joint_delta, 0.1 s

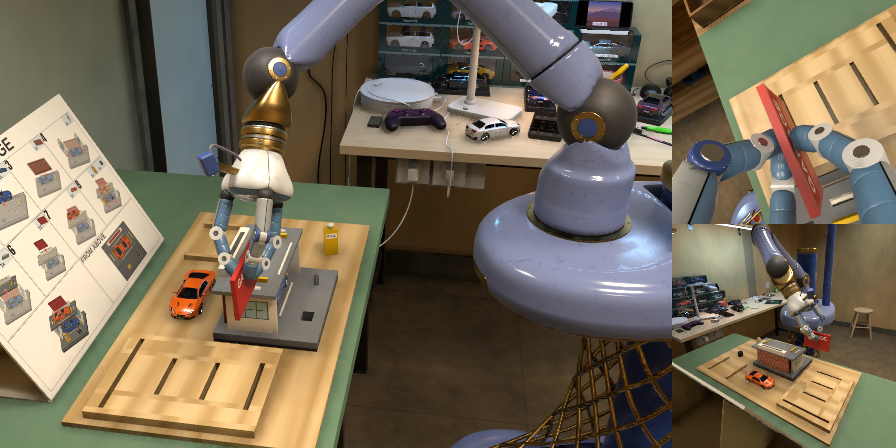R joints 39 46 59 99 -9 36 90, 586 159 169, 20 56 -80, 26 -82 -51, 2, tips 0 -7 146, 11 7 147, -6 2 146. Torso joints 540. Base. Camera 610 977 684, -14 -86 -49, -99 16 0

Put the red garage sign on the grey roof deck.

R567503521484516554441498t500510495i485491491m513494492 B500500500
